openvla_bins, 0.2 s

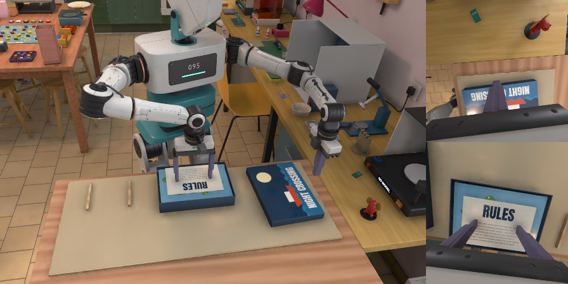R -71 124 1248, -5 79 61, -98 7 -18, 110. L 380 108 1251, -1 79 62, 24 60 -76, 0. Base. Camera 931, 5 -79 -61

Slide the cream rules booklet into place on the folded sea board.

129 132 127 128 128 128 219 128 128 128 128 128 128 0 128 128 128
